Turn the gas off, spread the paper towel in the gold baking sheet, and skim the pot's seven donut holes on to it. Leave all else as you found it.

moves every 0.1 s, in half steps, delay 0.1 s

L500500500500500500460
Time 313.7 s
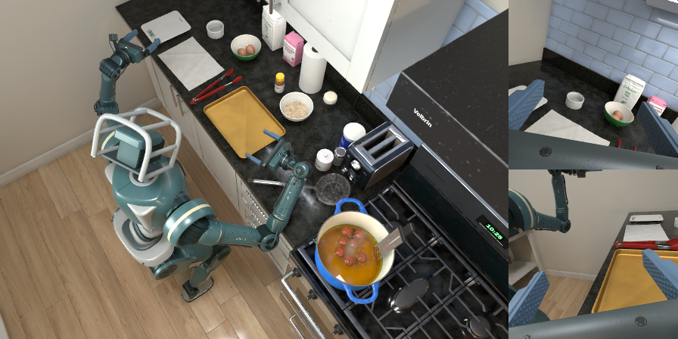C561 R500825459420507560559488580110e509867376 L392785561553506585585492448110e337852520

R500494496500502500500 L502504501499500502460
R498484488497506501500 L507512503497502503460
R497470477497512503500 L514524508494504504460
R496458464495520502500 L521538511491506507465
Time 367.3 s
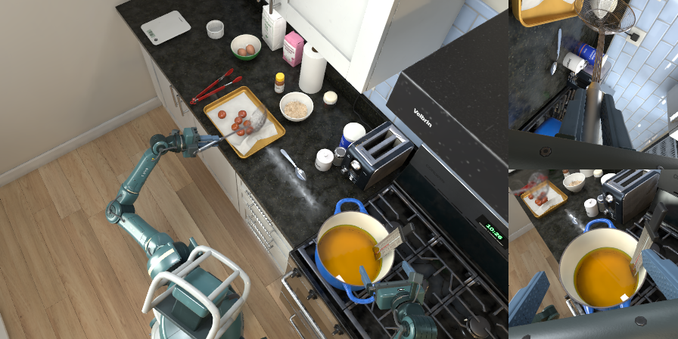C561 R587771323492557581600501510110e572806251 L464816455592529526521407529019e374842394

hold
hold
hold
L502498496504502500500
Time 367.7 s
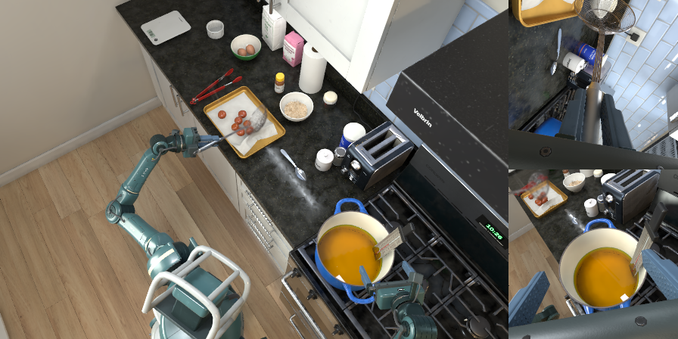C561 R587771323492557581600501510110e571806251 L464816455592529526521407529019e374842394

L503500493508506501500
L506502485514510502500
L508502482521514502500
L512502477526516505500e507510503
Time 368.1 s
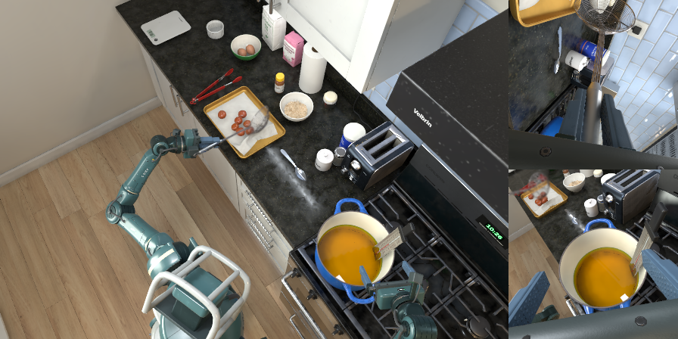C561 R587771323492557581600501510110e572806251 L466816452593529523525405518019e374843393

L515504476528518505500
L516508478530520506500
L515510480530522506500
L519508482531520504500
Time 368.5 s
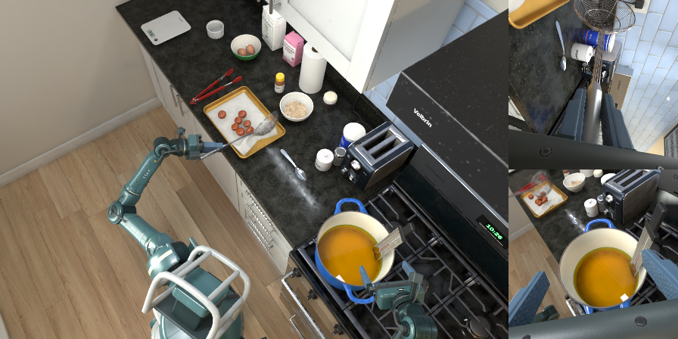C561 R587771323492557581600501510110e572806251 L469818447594530515531405493019e375844394

L520510483533520505500
L522512483533520505500
L523514486530520506500e511500511
L526516489531518504500
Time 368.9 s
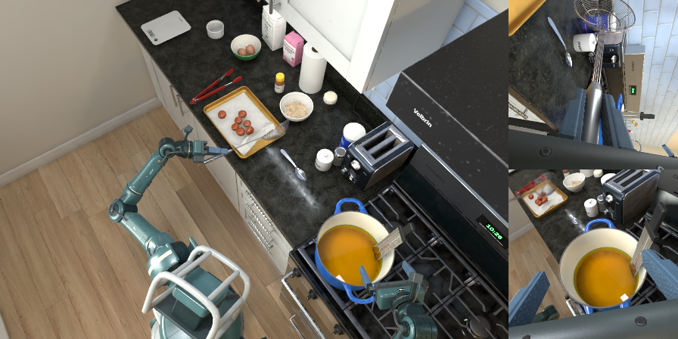C561 R587771323492557581600501510110e572806251 L474821444595531507532411466019e376844396

L528518490532518502500
L530520491531518504500
L532520492533518505500
L534522492533520503500
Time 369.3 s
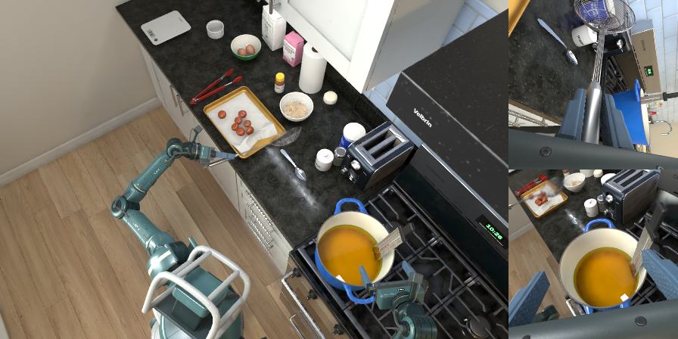C561 R587771323492557581600501510110e572806251 L480824442594534503530422445019e378843398

L536526491532520502500
L537528494532518501500e512492514
L540528493532518501500e515488517
L542530494532518501500e512474518
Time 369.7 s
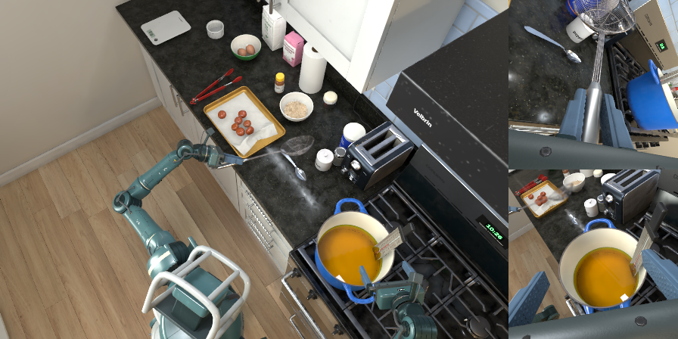C561 R587771323492557581600501510110e572806251 L489831440593536497520441422019e381839402

L544532493532518501500e513458521
L547536491530518500500e517452522
L551538493531518498500e522454525
L553540492533518499500e528456527
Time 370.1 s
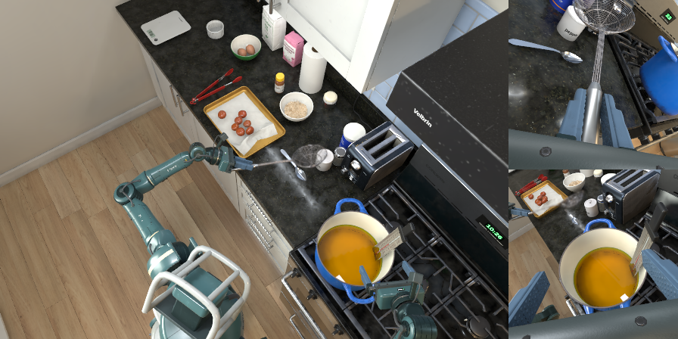C561 R587771323492557581600500510110e572806251 L499839439592538492508461408019e384829407

L553540492531518498500e536460528
L556542491532520496500
L558544490532520496500
L556544491528516496500
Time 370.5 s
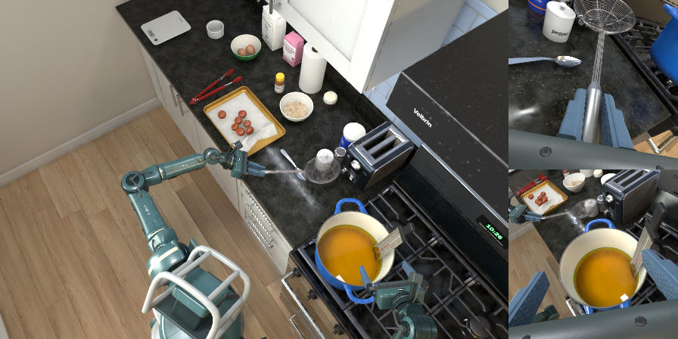C561 R587771323492557581600500510110e572806251 L512848437591539488494484401019e393820413

L550544490524514495500e550486525
L538542492519512495500e540498519
L528538495514508497500e533502514
L517534496507504499500e524504510
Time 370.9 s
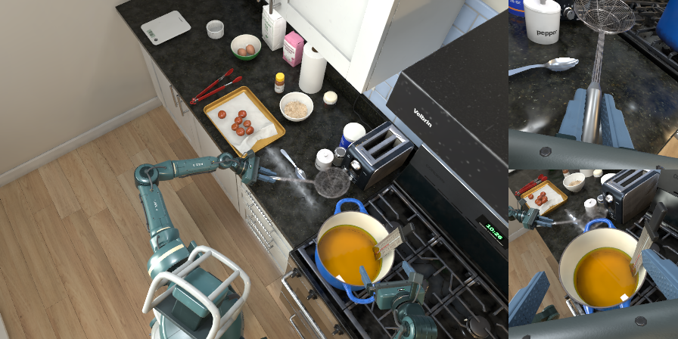C561 R587771323492557581600500510110e571806251 L521858436591539486485499401019e403818418

L507532499
L504530500
L503524499
L501518498
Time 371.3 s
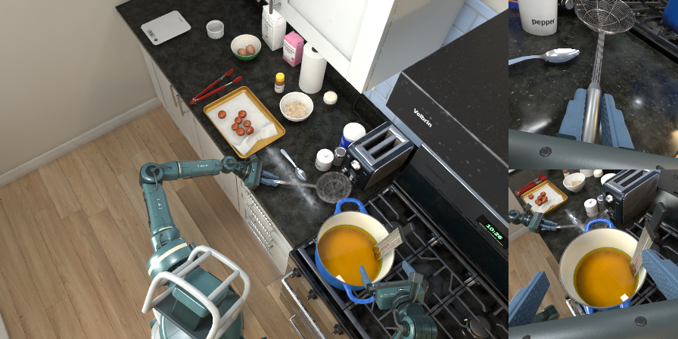C561 R587771323492557581600501510110e571806251 L522865435591539485484500401019e406820419

L501510498
hold
L500500500
L500498500499500497500
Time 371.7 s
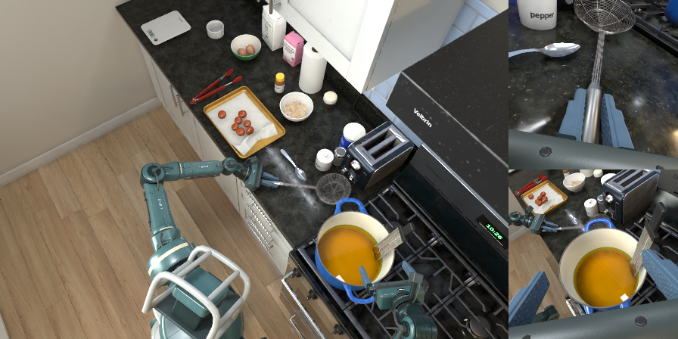C561 R587771323492557581600501510110e571806251 L522866435591539485484500401019e406820419

L500498500
hold
L500498500500500500540
R495502496500502500500 L500498500500500500540
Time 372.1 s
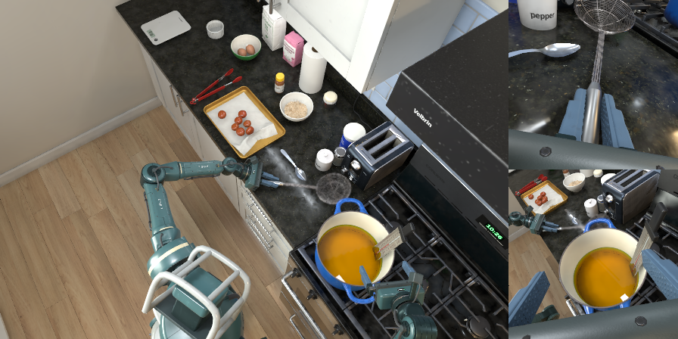C561 R587771323492557581600501510110e571806251 L522866435591539485484500401019e406820419

R490506494500506500500 L500498500501500498540
R485512489500512500500 L498502499501500498532
R479516483500516500500 L498500499
R474518478500518500500 L500496500
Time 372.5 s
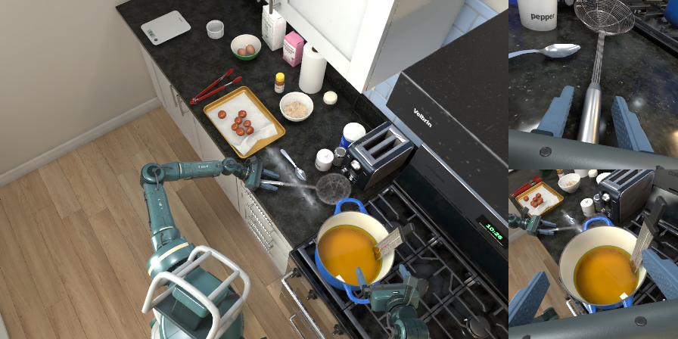C561 R584773321498557582600500502110e572810246 L522866435591539486484500401055e406820419

R470522474500522500500 L498490499
R468524473500524500500 L496478500
R466522473500522500500 L491462501499500502500
R465522475500522500500 L486446498498496504500
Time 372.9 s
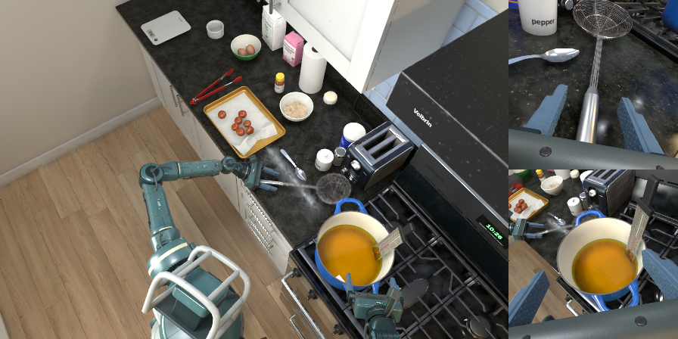C561 R577778315513557581599500484110e572814238 L521861435591539486484500401060e404819418

R468522473500522500500 L479436493500490504500
R468522473500522500500 L473432487501484509500
R470522474497520501500 L468434482500480511500
R473520478497518501500 L465436481499476513500
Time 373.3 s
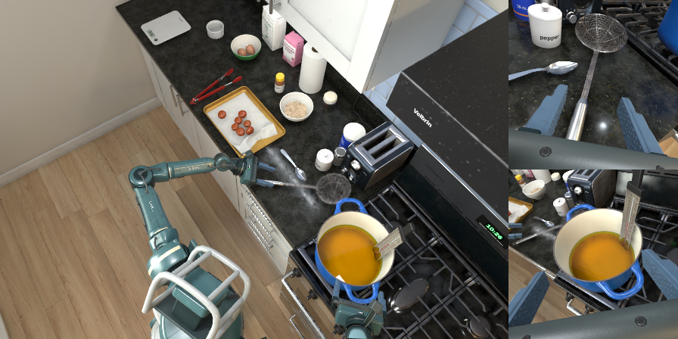C561 R570783309526557578595500468110e570815230 L516847432590544495495499400060e395819414

R475516481500518500500 L461436479499472517500
R481512483500514500500 L461438479499470517500
R488508488500508500500 L467446482499472513500
R493506495e494492489 L475460487501480509500
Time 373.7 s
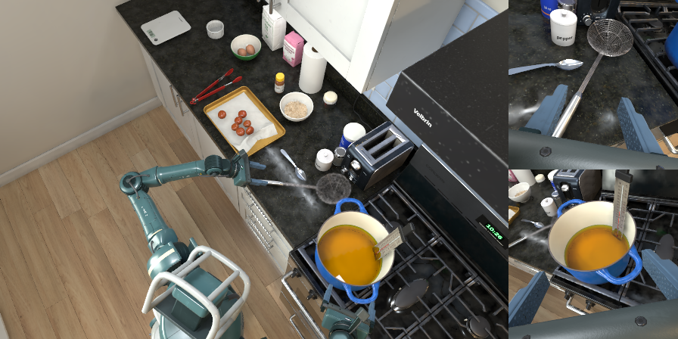C561 R565785306534557575591500458110e569815227 L508834428584553513515499401060e390822411

L482472490500486506500
R500500500500500500500 L492486494498492504500
L496496498499498502500
hold
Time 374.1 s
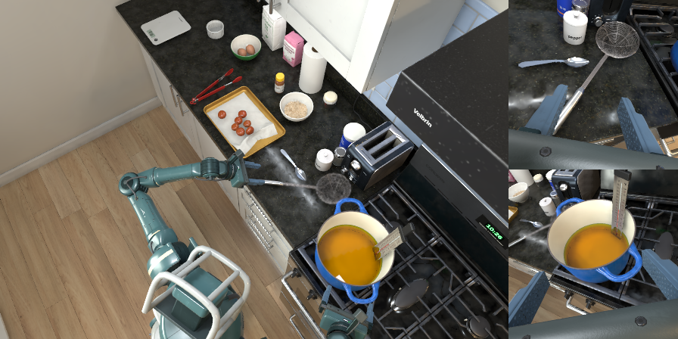C561 R565786306534557575591500458110e569815226 L505830426581556518522500402060e389822411

hold
hold
hold
hold
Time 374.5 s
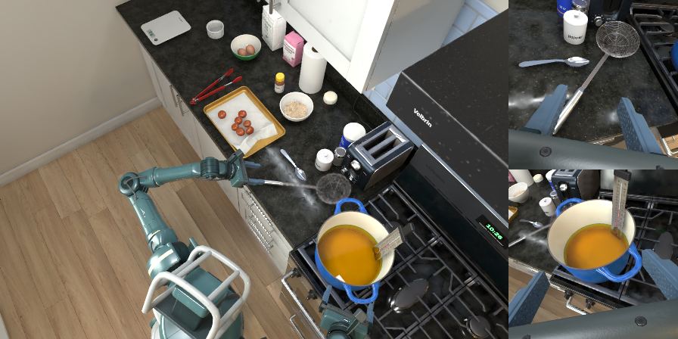C561 R565786306534557575591500458110e569815226 L505830426581556518522500402060e389822411

hold
hold
hold
hold
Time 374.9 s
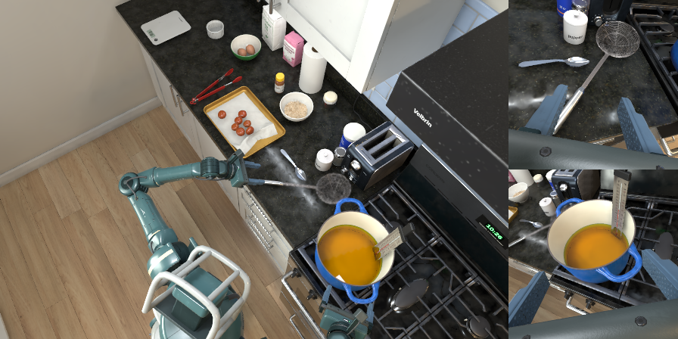C561 R565786306534557575591500458110e569815226 L505830427581556518522500402060e389822411

hold
hold
hold
hold
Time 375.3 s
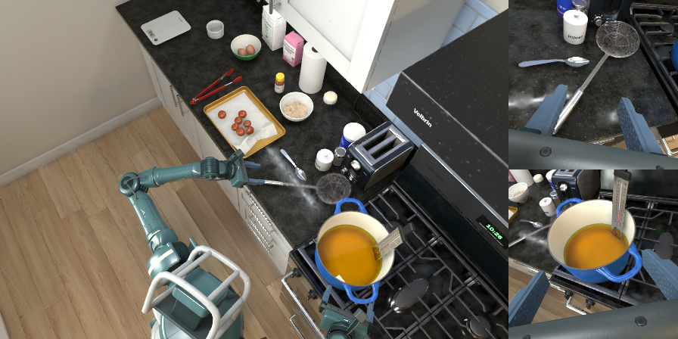C561 R565786306534557575591500458110e569815226 L505830426581556518522500402060e389822411

hold
hold
hold
hold
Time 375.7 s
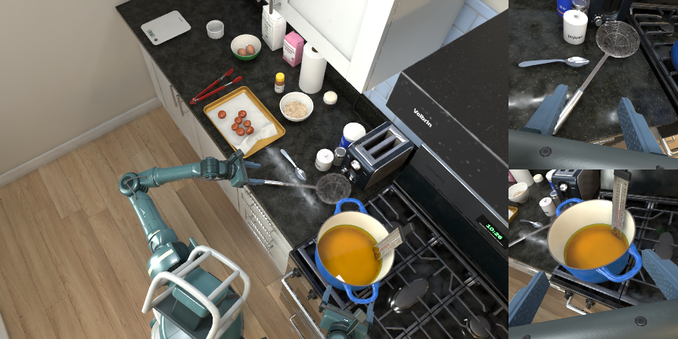C561 R565786306534557575591500458110e569815226 L505830426581556518522500402060e389822411

done
